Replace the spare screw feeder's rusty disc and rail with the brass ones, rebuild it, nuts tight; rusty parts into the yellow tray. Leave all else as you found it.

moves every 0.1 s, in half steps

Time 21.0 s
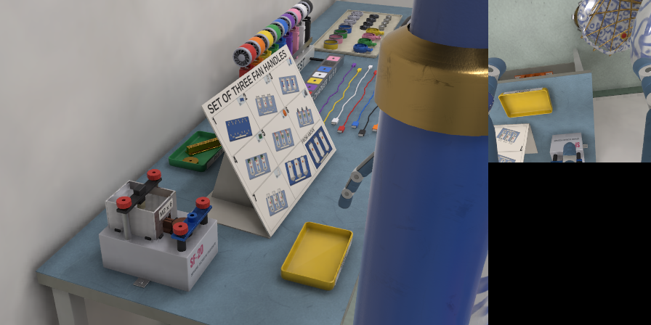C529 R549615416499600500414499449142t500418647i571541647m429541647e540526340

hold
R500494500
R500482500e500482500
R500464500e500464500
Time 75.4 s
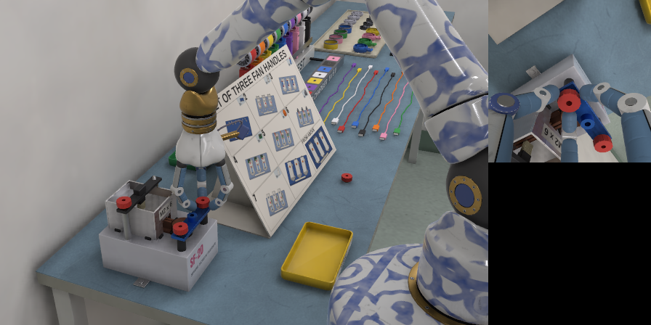C529 R475645473500600500498500400027t500478647i519510646m481510646e536533449

R500500500501618498500
R502500501501618498500t500499500i501501500m499501500
R500500500500618500500
R500500500502618501500
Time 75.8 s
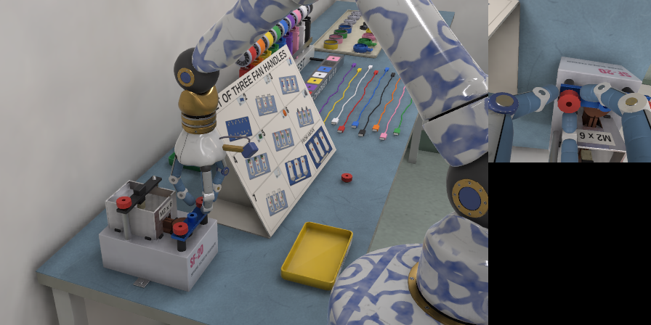C529 R475645473500600500424500435029t500477647i519511646m481511646e531531443

R500498500502618501500
R500498500500618500500
R502500501500618500500
R500500500500618500500
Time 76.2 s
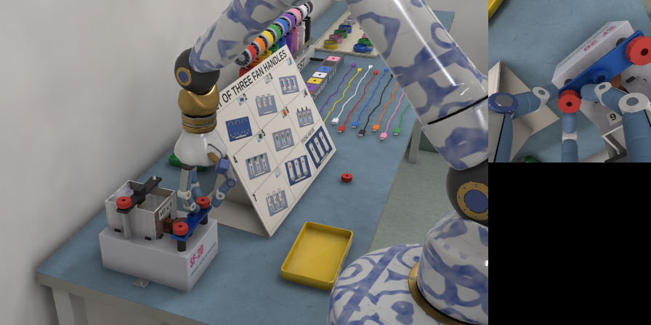C529 R475645473500600500401500515030t500477647i520511646m481511646e526530437

R500500500500618500500
R500500500501618498500
R500500500501618498500
R500500500502618501500
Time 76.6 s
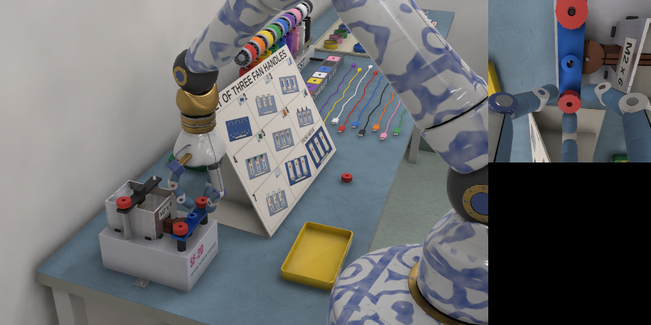C529 R475645473500600500446501584030t500477647i520511646m481511646e521531432

R502500501502616501500
R503500499502616501500
R500500500502618501500
R500498500502618501500
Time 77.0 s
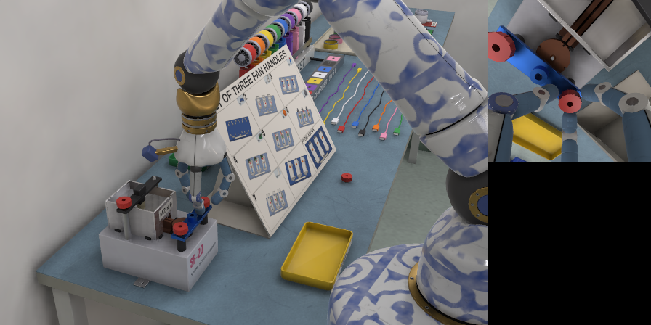C529 R475645473500600500527500596030t500477647i520511646m480511646e517531426

R500498500500618500500
R500500500500618500500
R500500500503618499500
R500500500503618499500
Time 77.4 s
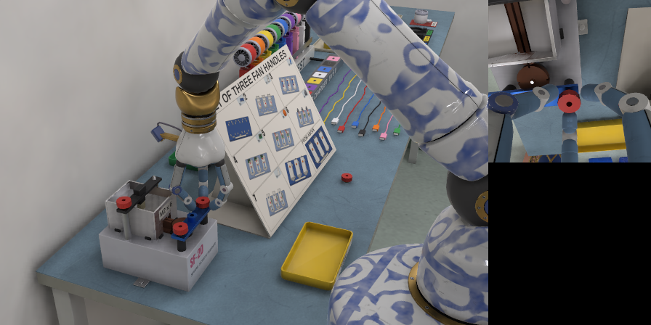C529 R475645473500600500590500543030t500477647i520511646m481511646e512534420

R500500500502618501500
R500500500502618501500
R501500498502618501500
R500500500502610501500
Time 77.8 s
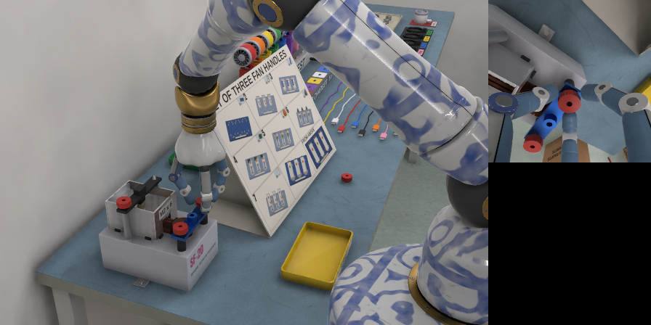C529 R475645473500600500592500460030t500477647i520511646m481511646e507537414

R500500500500570500500
R500498500500528500500
hold
hold
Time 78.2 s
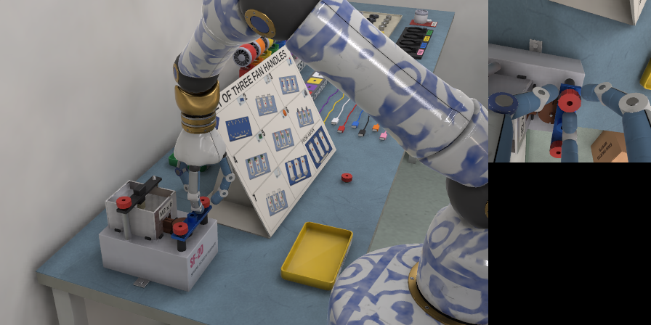C529 R475645473500600500574500433030t500477647i520511646m481511646e506538412

Rt500503500i498499500m502499500
R502500501500498500500t500505500i496498500m504498500
Rt500505500
Rt500505500i496498500m504498500
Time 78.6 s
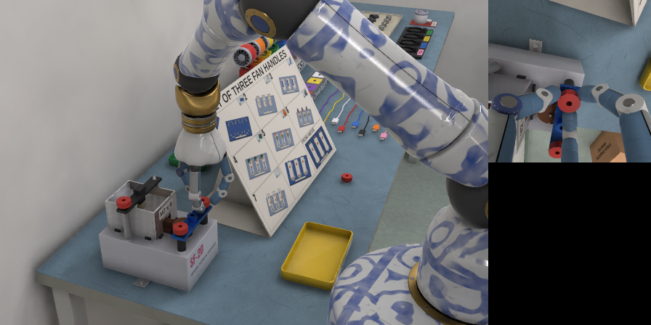C529 R475645473500600500575500434023t500480647i517510646m483510647e506538412

Rt500500499i496498500m499500500
R500498500500490500500t500502499i499499499m501499499
R500500500500452500500t500507497i493496496m508495496
R500500500498412499500t500512495i488493493m514492493
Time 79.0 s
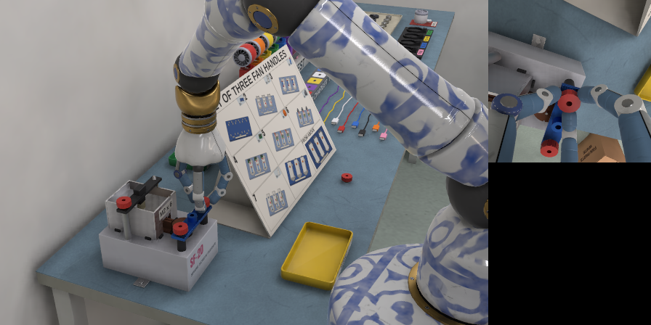C529 R475645473500600500583500445022t500481647i516510646m483509646e506537413

R500498500498388499500t500512495i488492493m514493493
R500498500498382499500t500513494i486491492m515492492
R500498500500382500500t500514493i485490491m516491491
R502500501500382500500t500514493i484490491m517490491
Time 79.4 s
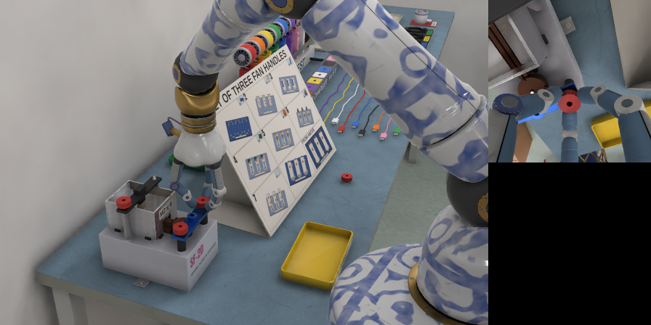C529 R475645473500600500597500523020t500482646i515509646m484509646e511534419

R502498501498382499500
R502498501498382499500m517491491
R500500500498382499500
R500500500498382499500
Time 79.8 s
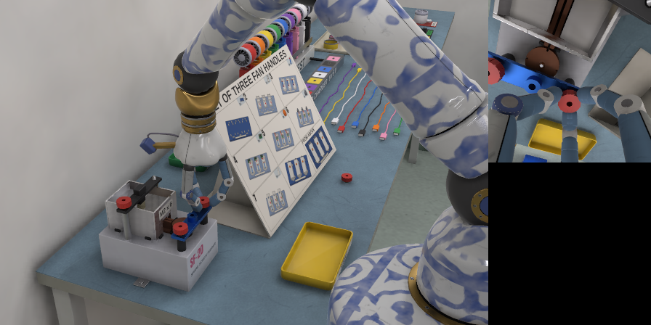C529 R475645473500600500537500593020t500482646i515509646m485509646e516532424

R502498501498382499500
R502498501498382499500
R502500501497382501500
R502500501497382501500
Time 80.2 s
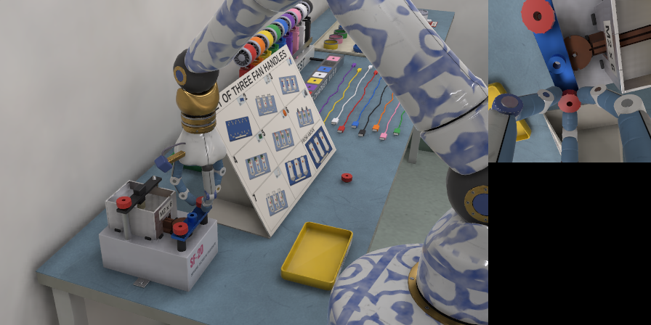C529 R475644473500600500455500589020t500482646i515509646m485509646e521530430

R500500500498382499500
R500500500500382500500
R500500500500382500500
R502500501498382499500
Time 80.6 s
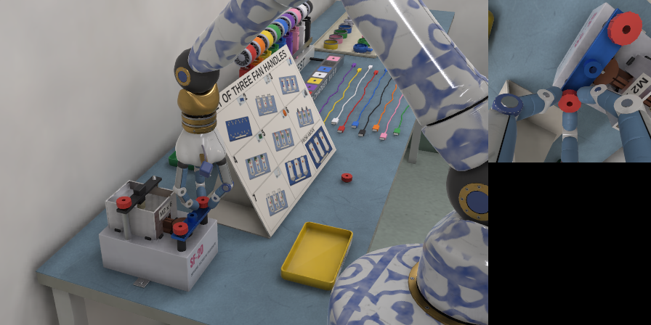C529 R475644473500600500403500525020t500482646i515509646m485509646e525530436

R500500500498382499500
R500500500498384499500
R500500500500384500500
R500500500500382500500
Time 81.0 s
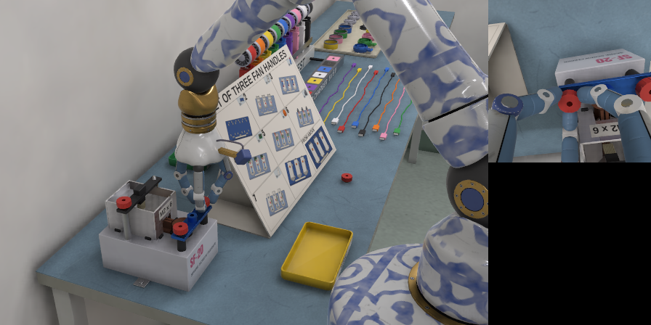C529 R475644473500600500412500453020t500482646i515509646m485509646e530531442

R500500500498382499500
R500500500498382499500t500514494i484489491
R500500500500382500500
R500500500499382502500
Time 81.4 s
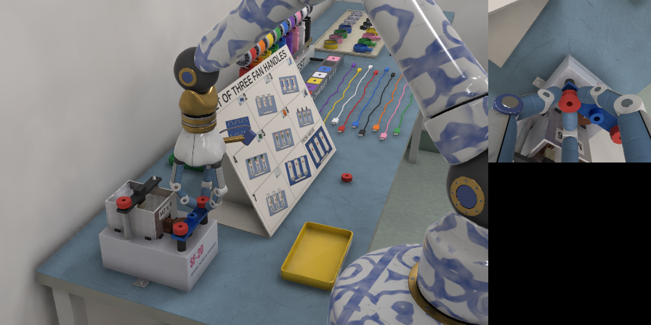C529 R476644473500600500487500401020t500482646i515509646m485509646e534533448

R500500500500382500500
R500500500500382500500
R500500500500382500500
R500500500498390499500
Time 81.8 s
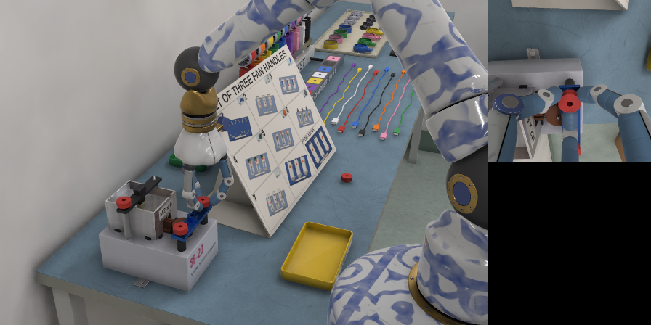C529 R476644473500600500566500425020t500482646i516509646m485510646e539535453

R500500500500430500500
R500500500499472502500
Rm516489490
hold
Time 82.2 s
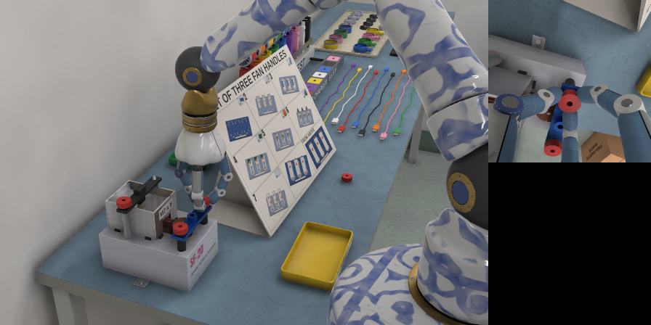C529 R476644473500600500581500441020t500482646i516509646m485509646e541537456

Rt500510495i487492493m512492493
Rt500504499i496497498m504497498
Rt500499500i501500500m500501500
Rt500499500i501501500m499501500
R500500500500510500500t500498500i501501500m499501500
R500500500501548498500t500498500i502501500m498501500
R500500500501590498500t500497500m498501500
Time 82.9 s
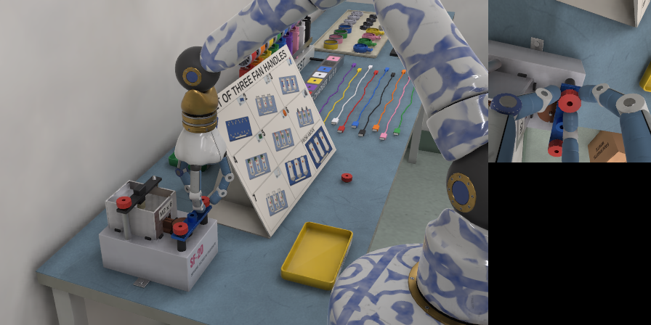C529 R476644473500600500572500430025t500479647i518510646m483511646e540536455

R500500500500612500500
R500498500500616500500m499500500
R500498500500618500500m499500500
R500498500500618500500i501501500m499500500
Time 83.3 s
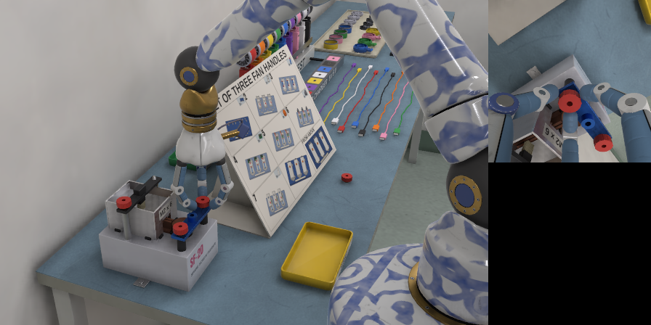C529 R475644473500600500498500400028t500477647i519511646m481512646e536533449

R501500498500618500500m499500500
R502500501501618498500
R500500500501618498500
R500500500502618501500
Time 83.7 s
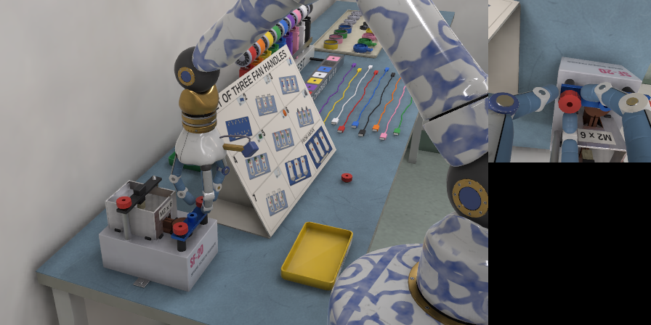C529 R476644473500600500423500436030t500477647i520512646m481512646e531531443

R500498500502618501500
R500498500500618500500
R500500500500618500500
R500500500500618500500
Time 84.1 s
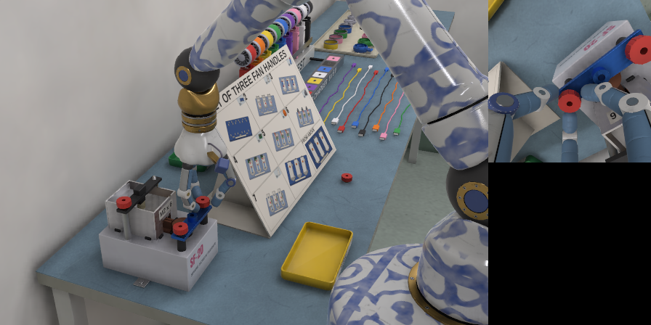C529 R475644473500600500401500516030t500477647i520512646m481512646e527530437

R500500500500618500500
R500500500501618498500
R500500500503618499500
R500498500502618501500
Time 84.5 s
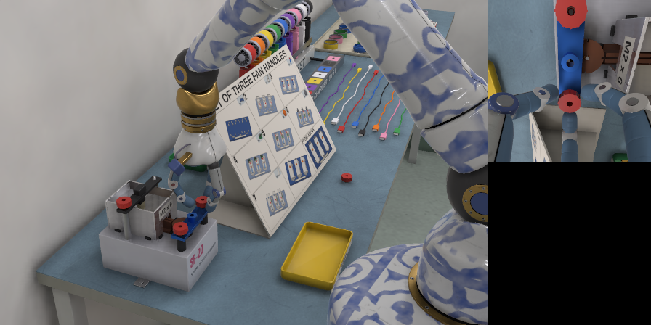C529 R475644473500600500447500585030t500477647i520512646m481512646e522530431

R502498501502618501500
R502500501500618500500
R500500500502616501500
R501500498502616501500
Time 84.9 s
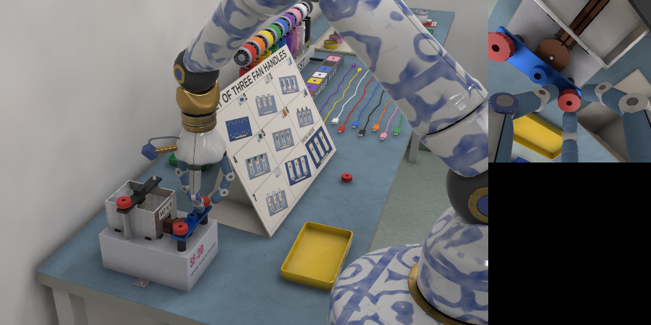C529 R475644473500600500528500596030t500477647i520512646m481512646e517531426

R501498498502618501500
R500500500502618501500
R500500500502618501500
R500500500500618500500
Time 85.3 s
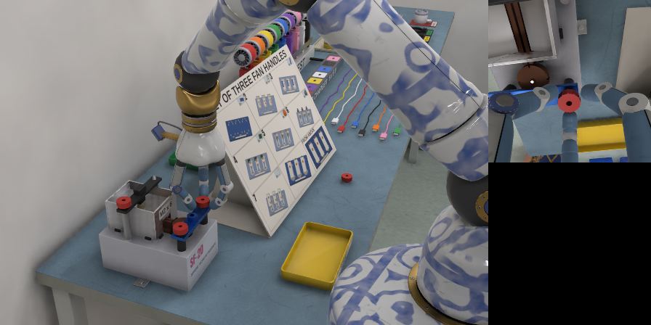C529 R475644473500600500591500542030t500477647i520512646m481512646e513533420

R500498500500618500500
R500500500503618499500
R500500500503618499500
R500500500502610501500
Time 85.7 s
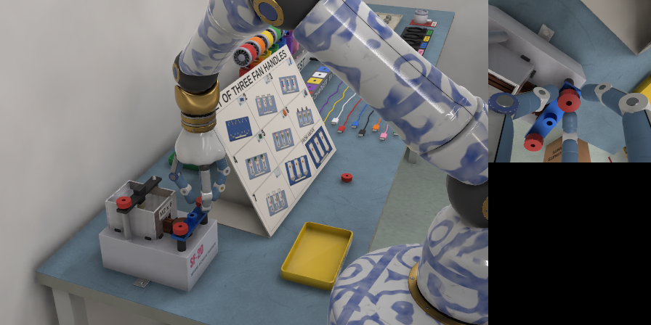C529 R475644473500600500591500459030t500477647i520512646m481512646e507537414

R500498500502570501500
R500500500500528500500
R500500500
hold
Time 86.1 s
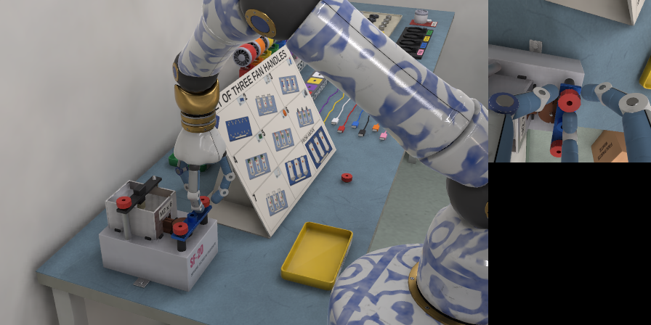C529 R475644473500600500574500433030t500477647i520512646m481512646e506538412

Rt500504500i498499500m502499500
Rt500506500i496498500m504497500
R500500500500498500500
Rt500501500i496497500m504497500
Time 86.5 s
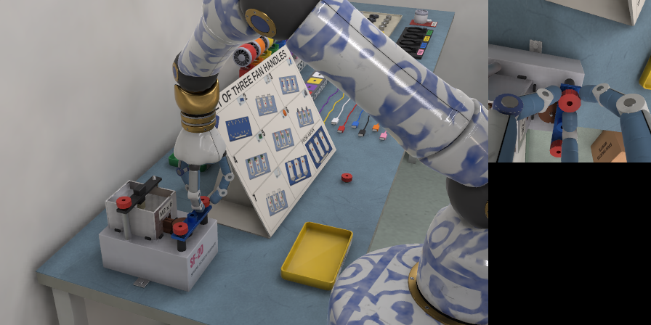C529 R475644473500600500574500433024t500481647i518511647m482510647e506538412

Ri496497500m499500500
Rt500505498i496498498m504497498
R502500501500492500500t500511495i490495494m511494494
R500500500500452500500t500513494i488493493m514492493
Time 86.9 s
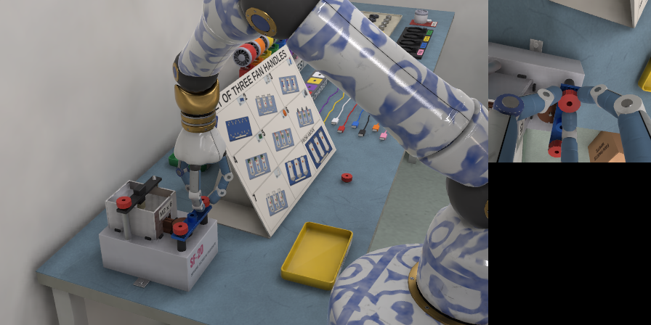C529 R475644473500600500578500438021t500482647i515510646m483509646e506538412

R500500500498410499500t500512495i489493494
R502498501498388499500t500512495i489492494m514493493
R502498501498384499500t500513494i487491493m515492492
R502500501498382499500t500515494i486490492m517491491
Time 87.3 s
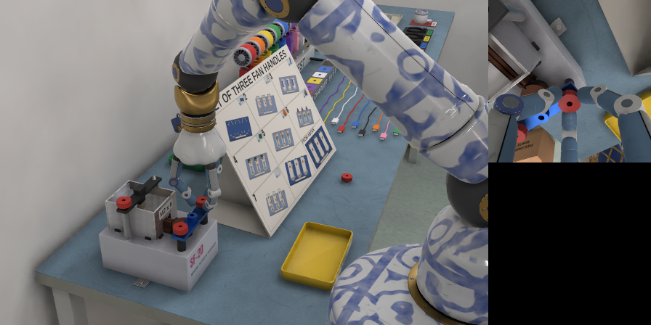C529 R475644473500600500599500512020t500482647i515509646m484509646e510535417

R502500501498382499500t500515493i485490491m518491490
R502498501498382499500
R502500501500382500500
R502500501497382501500
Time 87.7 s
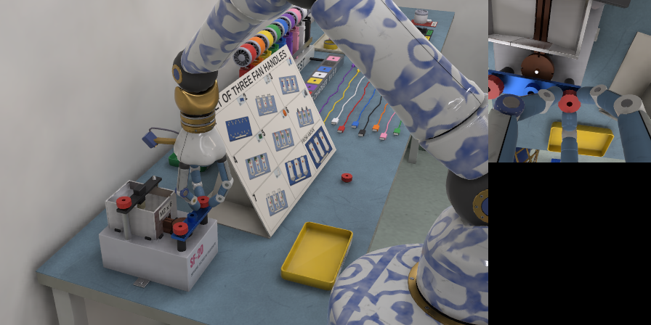C529 R475644473500600500557500582020t500483647i515509646m484509646e515532423

R502500501498382499500
R502500501498382499500
R504500502500382500500
R504500502498382499500
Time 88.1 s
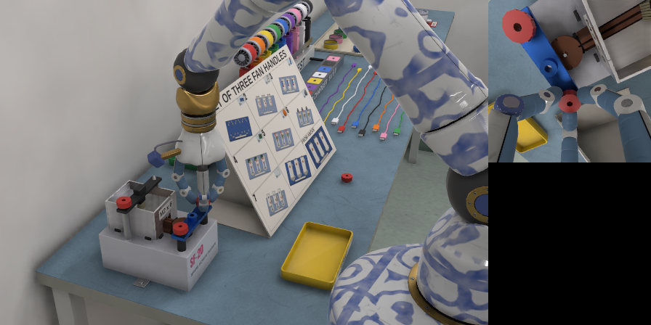C529 R475644473500600500475500597020t500483647i515509646m485509646e520530429

R502500501498382499500
R501500503498382499500
R501500503498382499500
R502500501500382500500i484490491m516490491
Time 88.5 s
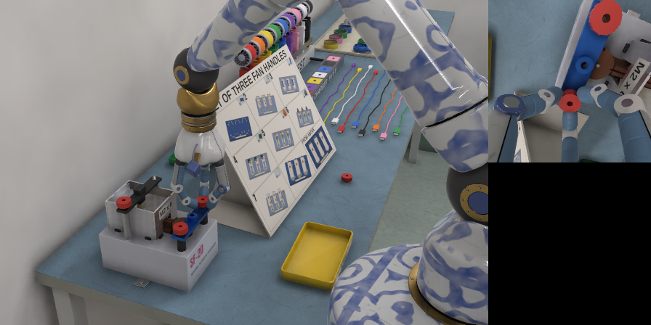C529 R475644473500600500411500545020t500483647i516509646m485509646e524530434

R502500501500382500500
R502500501498382499500
R499500502498382499500
R499500502498382499500
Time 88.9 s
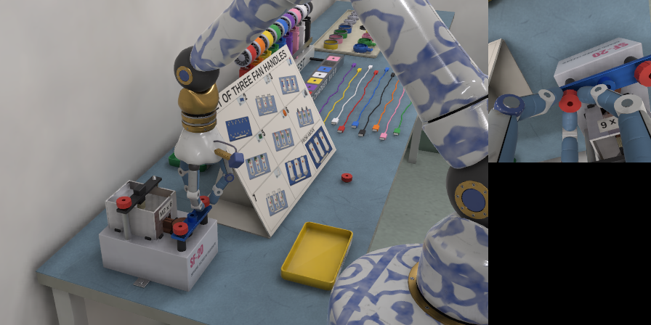C529 R476644473500600500407500463020t500483647i515509646m484509646e529530440

R500500500500382500500
R500500500500382500500
R500500500497382501500
R500500500498382499500
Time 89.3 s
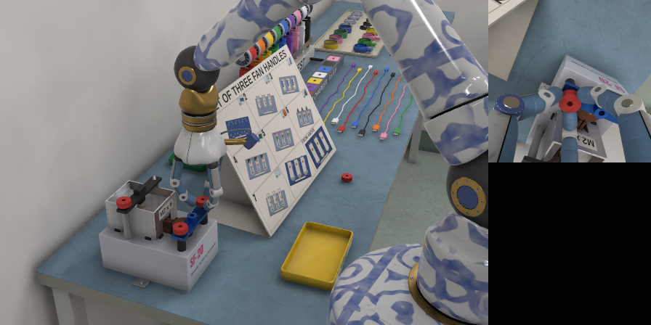C529 R476644473500600500466500406020t500483647i515509646m484509646e534532446

R500500500500382500500
R500500500500382500500
R500500500499382502500
R501500498499382502500
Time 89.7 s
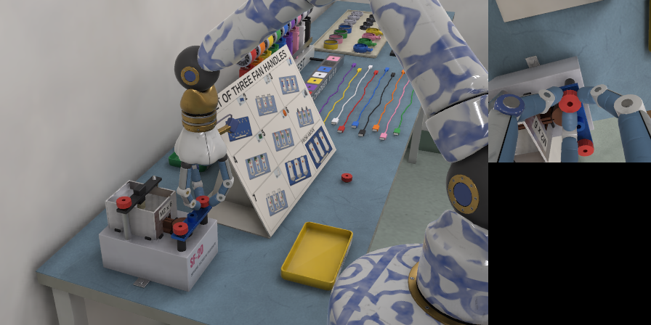C529 R476644473500600500549500413020t500483647i515509646m484509646e538534452

R501500498500388500500
R500500500500428500500
hold
R503500499500496500500t500513494i487491493m515491492
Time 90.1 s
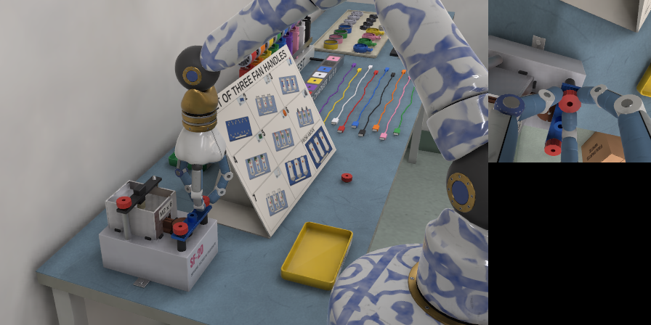C529 R476644473500600500581500441020t500483647i515509646m484509646e541537456

Rt500510495i490492494m512493494
Rt500508497i492494496m509495496
Rt500503499i497498499m503498499
R500500500t500501500i500501500m500501500
Rt500500499i501501500m499501500
R500500500500510500500t500499500i502501500m499501500
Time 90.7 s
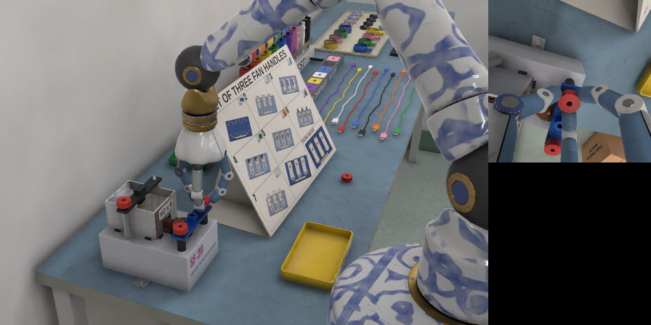C529 R476644473500600500580500440023t500481647i516510646m482510647e541536456

R500500500500550500500t500498499m498501499
R500500500500592500500t500497500i503502500m498502500
R500500500500614500500i502501500
R500500500500620500500t500498500i501501500m499501500
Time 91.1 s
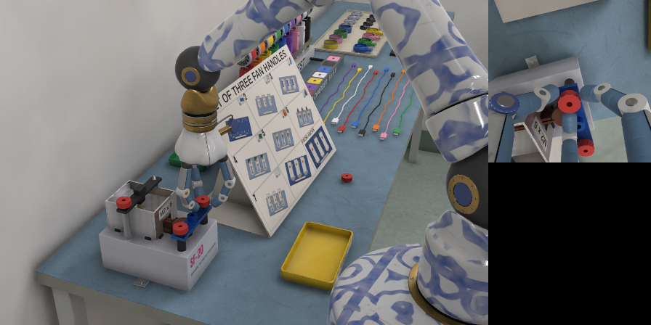C529 R476644473500600500538500407028t500478647i519511646m481511646e538534452

R500498500500622500500
R500498500500622500500i501500500
R500500500500622500500
R500500500501622498500
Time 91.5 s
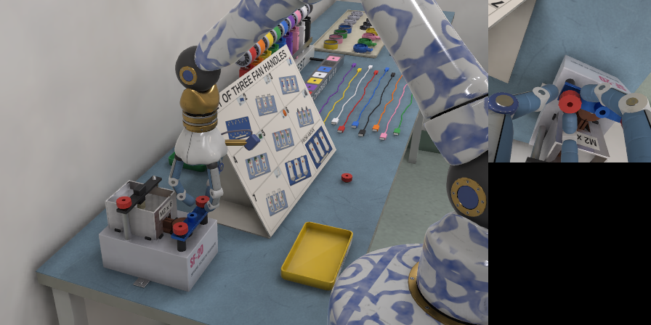C529 R476644473500600500443500418030t500477647i519511646m480512646e534532446

R500500500501620498500
R500498500500620500500
R500498500502622501500
R500500500500622500500
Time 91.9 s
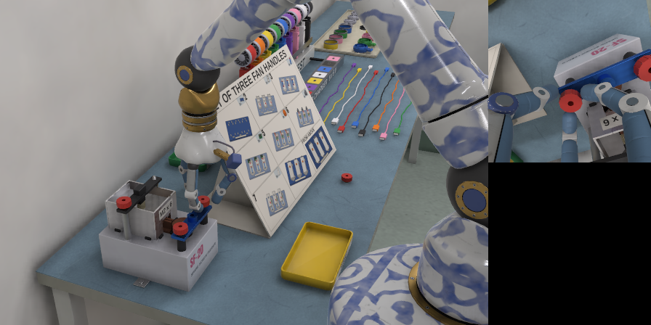C529 R476644473500600500400500491030t500477647i520511646m480512646e529530440

R500500500500620500500
R502500501500620500500
R500498500503622499500
R500498500503622499500
